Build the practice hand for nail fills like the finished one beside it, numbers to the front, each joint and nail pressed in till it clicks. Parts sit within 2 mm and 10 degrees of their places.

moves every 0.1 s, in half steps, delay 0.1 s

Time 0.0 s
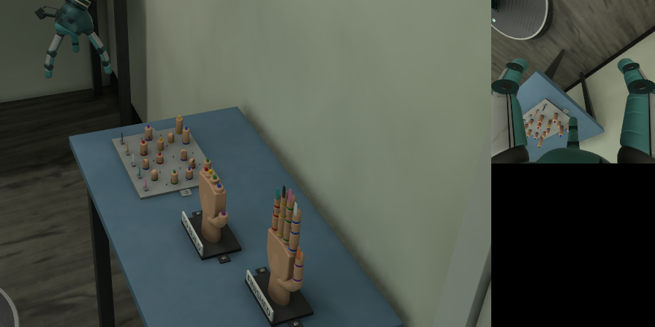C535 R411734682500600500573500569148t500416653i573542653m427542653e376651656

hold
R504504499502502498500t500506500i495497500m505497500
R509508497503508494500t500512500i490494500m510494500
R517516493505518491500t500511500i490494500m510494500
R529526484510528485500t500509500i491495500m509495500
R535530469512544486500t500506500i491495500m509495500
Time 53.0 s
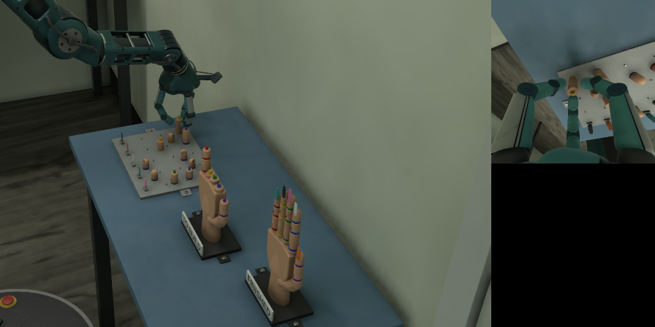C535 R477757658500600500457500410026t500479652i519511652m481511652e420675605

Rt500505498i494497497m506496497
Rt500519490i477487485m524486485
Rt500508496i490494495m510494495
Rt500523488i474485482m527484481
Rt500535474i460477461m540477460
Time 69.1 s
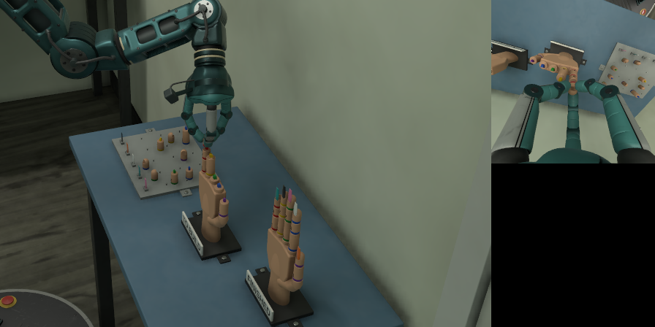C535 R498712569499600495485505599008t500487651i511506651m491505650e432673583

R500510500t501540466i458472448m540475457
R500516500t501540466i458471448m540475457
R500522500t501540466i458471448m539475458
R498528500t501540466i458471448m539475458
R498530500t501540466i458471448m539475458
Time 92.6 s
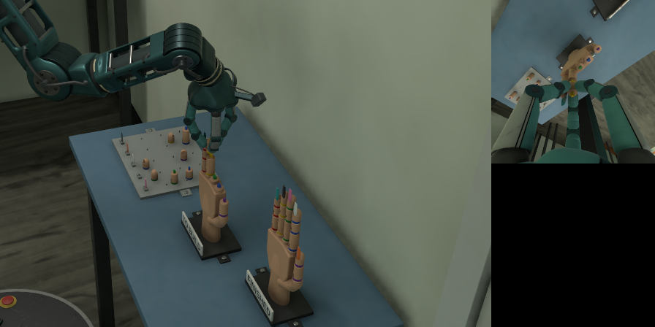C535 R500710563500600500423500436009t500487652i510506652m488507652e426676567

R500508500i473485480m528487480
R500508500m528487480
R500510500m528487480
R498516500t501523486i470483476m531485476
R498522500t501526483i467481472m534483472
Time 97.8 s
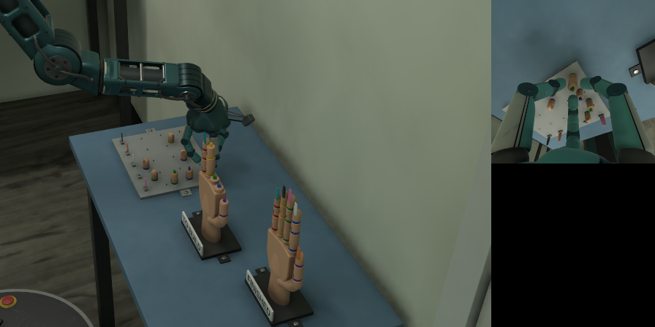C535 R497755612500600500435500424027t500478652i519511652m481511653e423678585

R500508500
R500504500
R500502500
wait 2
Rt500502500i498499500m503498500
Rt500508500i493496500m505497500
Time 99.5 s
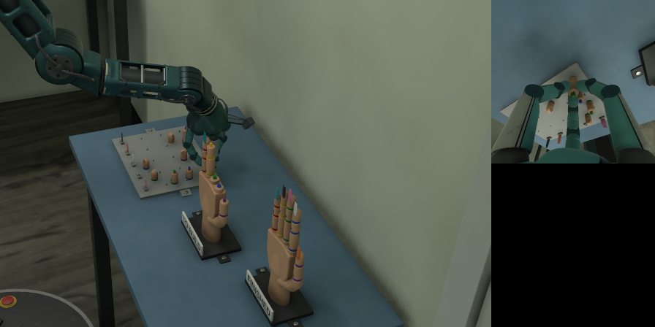C535 R497755612500600500435500424011t500487651i512507652m487507652e423678585

R500458500
R500446498i471483477
R501436496
R502420488t500524485i469482475m531482474
R503406480t500527482i466480470m535480469
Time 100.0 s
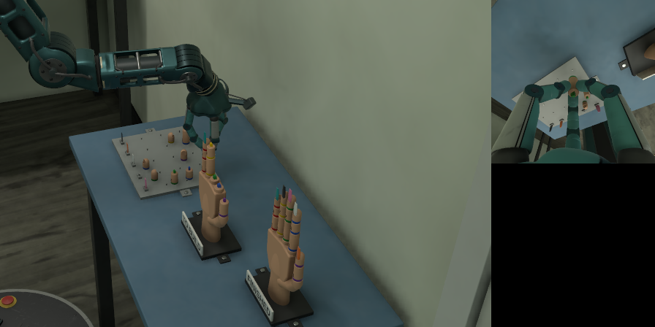C535 R497735610500600500435501424011t500487651i512507651m487507652e420680584

R504396464t500530479i463478465m538478464
R506392448t500531477i462478462m539478462
R506396434
R508404422i462478463
R510414410t500532477i461477462m540477461
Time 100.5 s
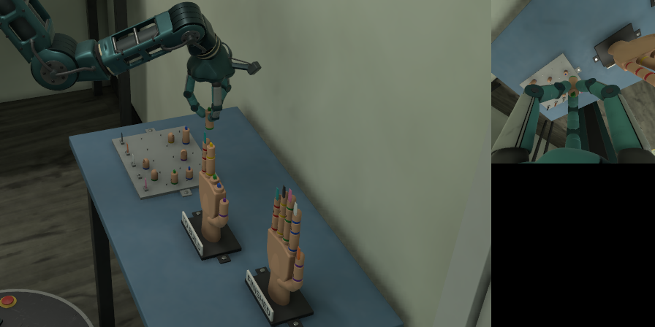C535 R498708593501600500435501424010t500487651i512507651m488507652e425677579

R511426401t500532476i461477460m540477459
R510444394
R511460392
R509484400t500528481i465479468m536479467
R507508414t500523485i470482475m531482474
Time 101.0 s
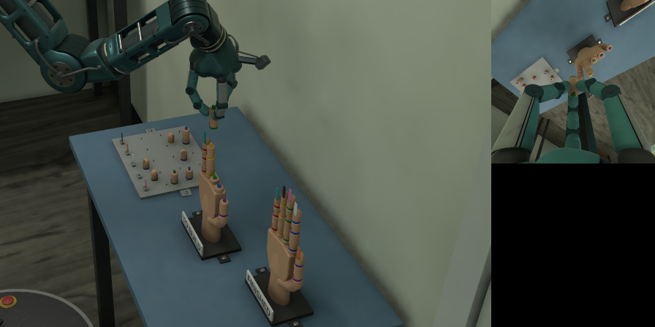C535 R501697568500600501435501424010t500487651i512507651m488507652e433671566

R506534438
R504550460
R501554482
R501548494
R500540500
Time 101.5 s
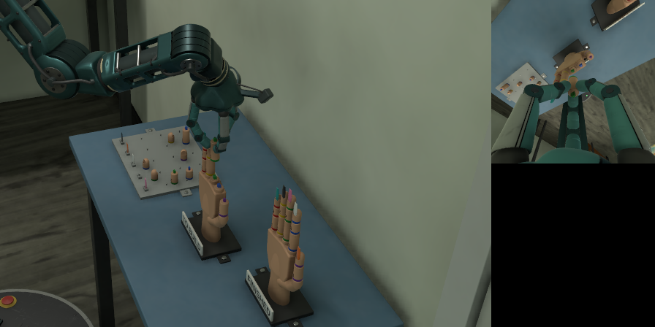C535 R502709558500600501435500424011t500487651i512507651m487507652e431672562

R500534500t500525484i469482474m532482473
R500522500
R500510502
R500504502
hold
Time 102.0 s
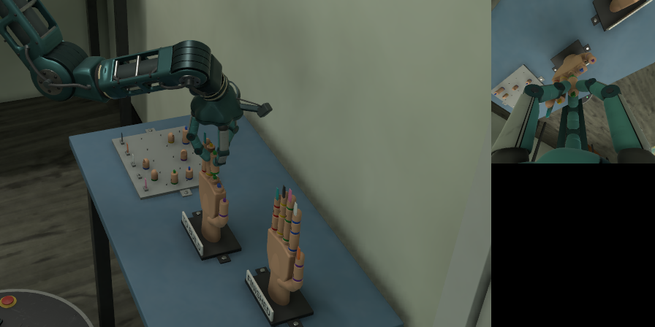C535 R502714558500600500435500424011t500487651i512507651m487507652e429673563

hold
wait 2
R502504500499510504500
R504508503497518506500
R502508502497512504500
R500508500
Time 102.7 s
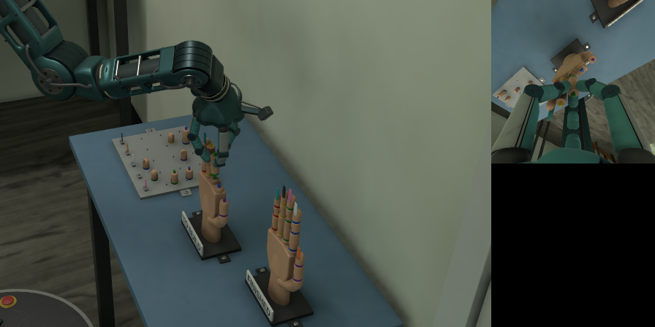C535 R502715558497600499429497429011t500487651i512507651m487507652e430673564

R500508500
R500508500
R500512500
R500518500t500527482i466480470m536480468
R498524500t500531478i462478464m539478462
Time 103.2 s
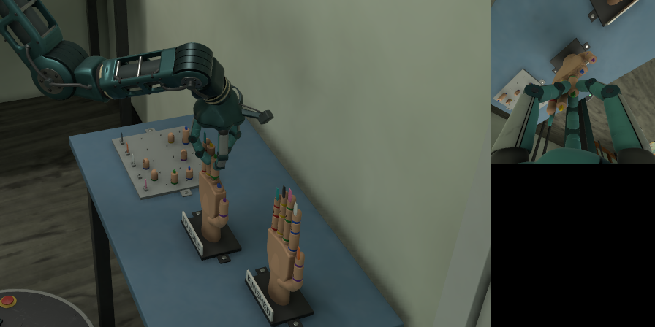C535 R502717558498600499429498429011t500487651i512507651m488507651e430673564

R498530500t500534474i459476458m541476456
R498530500
Rt500534473i459476456
R500514500t500535472i458476454m542476454
R500504500t500536471i457475453m543475453
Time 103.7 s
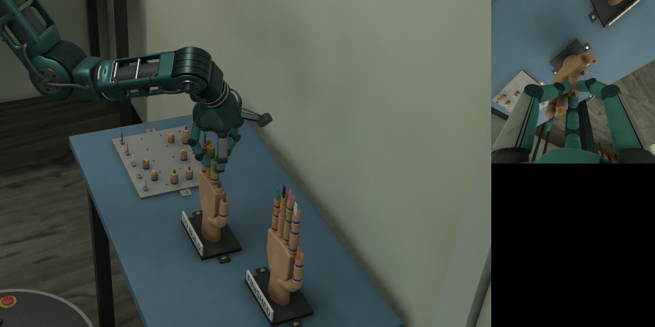C535 R502718558498600499429498430010t500488650i512507651m488507651e429674564

R500502500t500537470i457475451m543475451
hold
hold
Rt500521487i473485480m527484480
R500500500t500501500i499500500m501500500
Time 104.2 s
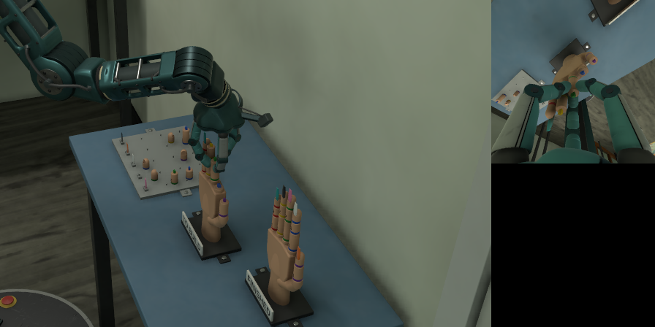C535 R502718558497600499429498430010t500488650i512507651m488507651e429674564

R500498500t500499500i501500500m499500500
R500496500t500499500m499500500
R500488500t500499499i501500499m499500499
R500478500t500498499i501501499m499501499
R500466500t500497499i502501499m498501499
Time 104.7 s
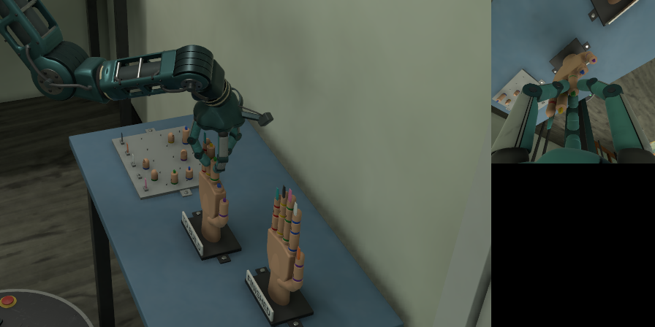C535 R502716558497600499429497429016t500484651i514508651m485509652e430673564

R500456502i502501500m498501500
R499446508t500497501i503502501m497502501
R497442522t500497502i503502501
R490452549500498500500t500497502m498501501
R482466576500496500500i502501501
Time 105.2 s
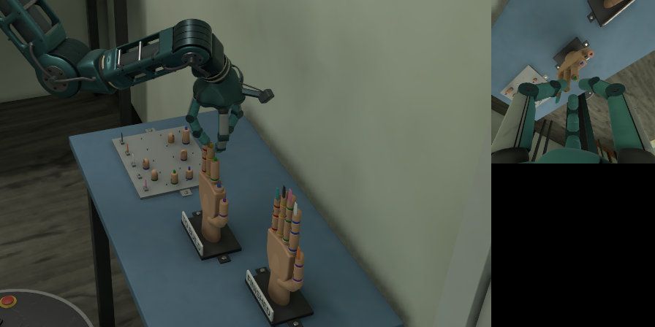C535 R501702563498600499430498429025t500479652i518510652m482510652e432672565

R477484600502494500500
R474500615502494500500t500499500m499501500
R473518621500494500500
R473528621500494500500
R473538619502492498500
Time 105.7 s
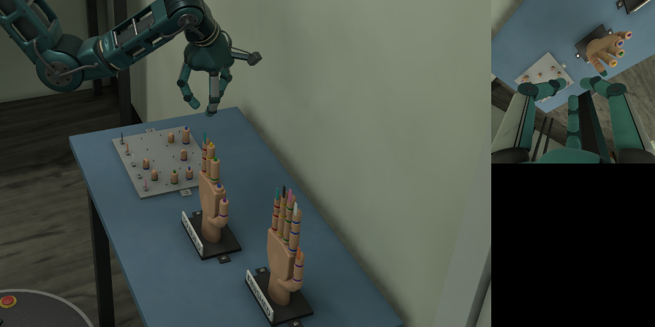C535 R495702591498600499433498426027t500478652i519511652m481511652e426677579

R474546617502492498500
R474552613500494498500
R477558610500494498500
R478568606502492498500
R479576600502492498500
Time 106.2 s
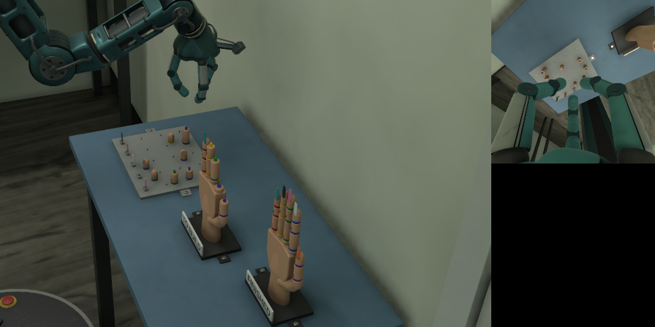C535 R488716623499600499438499421027t500478652i519511652m481511652e418680590

R480582588502494500500
R482584574502494498500
R488578555
R492570537502496498500
R496558524
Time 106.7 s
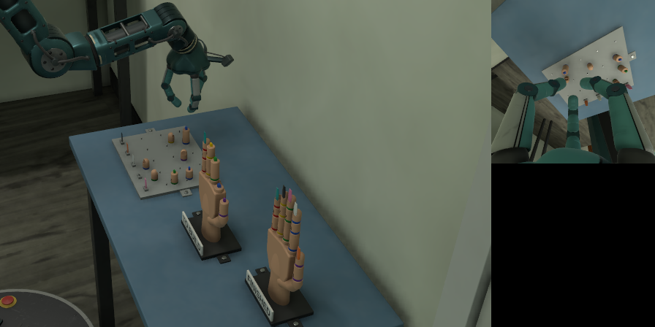C535 R482740644500600500443499418027t500478652i519511652m481511652e416680596

R498550516
R499542508500498498500
R499534504
R500522502
R500510500
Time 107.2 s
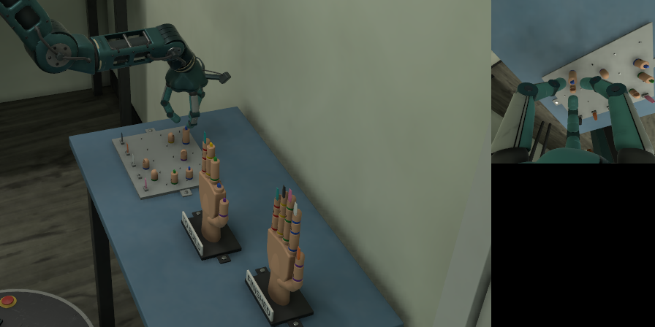C535 R482751646500600500444500417027t500478652i519511652m481511652e417679598

R500502500
hold
R500500500
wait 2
R498512500
R498522500
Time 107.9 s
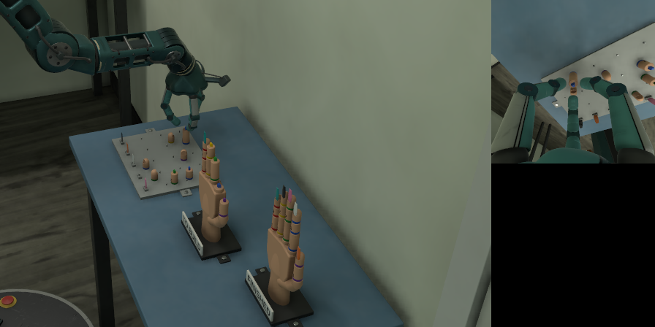C535 R482752646500600500444500417027t500478652i519511652m481511652e417679598

R498526500
R500524500
R500518500
R500510498
hold
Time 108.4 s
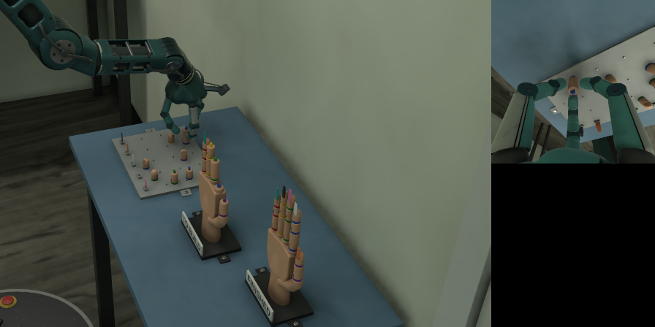C535 R482758646500600500444500417027t500478652i519511652m481511652e419678599

R500500500
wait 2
Rt500505500i495497500m504497500
Rt500510500i491495500m509495500
Rt500511495i486492493m514492493
Rt500501500i499499500m501499500
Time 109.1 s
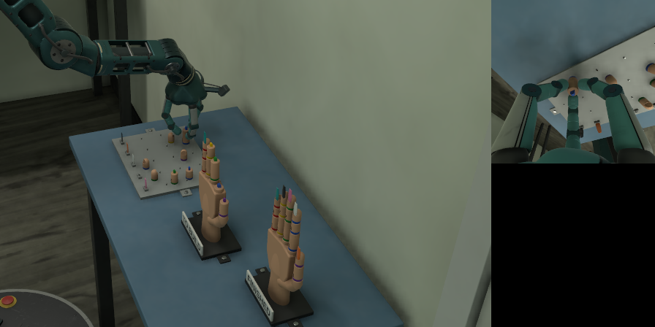C535 R482758646500600500444500417014t500485652i513508652m486508652e419678599

Rt500510496i487492493m512493493
Rt500525486i469482477m530483478
Rt500538471i456475454m543475455
Rt500539468i456474449m544474450
R500496500t500537470i457475452m543475453
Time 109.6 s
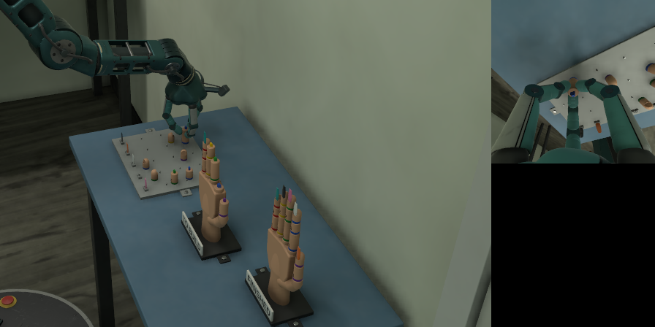C535 R482758646500600500444500417010t500487651i512507651m488507651e419678599

R500486500t500536471i458476454m542476455
R500472498t500535472i458476455m542476456
R499460496
R501448492
R504436486
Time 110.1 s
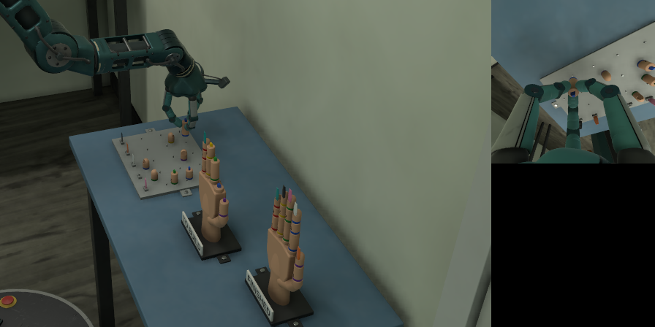C535 R482749646501600500444500417010t500487651i512507651m488507651e416679597

R506424473
R511412455500500502500
R514408437
R518406420
R522410408
